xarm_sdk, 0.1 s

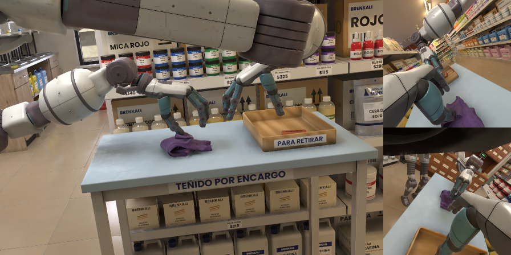R 702 -378 100, -1 0 -100, -42 91 0, 119, tips 21 -14 152, 30 129 154, 6 130 155. L 612 -216 77, 15 -31 -94, -43 84 -34, 49, tips 21 -22 153, 30 -92 154, 6 -91 154. Base. Camera -362 -808 406, 82 50 -28, 49 -87 -9
right.set_servo_cartesian([701.5, -378.2, 100.1, 179.8, -0.4, -155.1])
right.set_gripper_position(850)
right.move_thumb(21.4, -13.5, 151.9)
right.move_index(30.2, 129.5, 153.7)
right.move_middle(5.5, 129.9, 154.6)
left.set_servo_cartesian([611.7, -216.0, 77.3, -160.0, -0.3, -153.1])
left.set_gripper_position(348)
left.move_thumb(21.1, -22.0, 153.2)
left.move_index(29.8, -91.7, 154.5)
left.move_middle(6.0, -90.7, 154.2)
base.move(0.0, 0.0, 0.0)

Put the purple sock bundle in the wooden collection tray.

right.set_servo_cartesian([701.3, -378.1, 100.4, 179.8, -0.4, -155.1])
right.move_thumb(21.5, -13.7, 152.1)
right.move_index(30.2, 129.8, 153.6)
right.move_middle(5.6, 130.2, 154.6)
left.set_servo_cartesian([610.0, -197.1, 109.2, -161.1, -0.4, -151.6])
left.set_gripper_position(335)
left.move_thumb(21.1, -24.0, 153.2)
left.move_index(29.7, -91.3, 154.6)
left.move_middle(6.1, -91.5, 154.1)
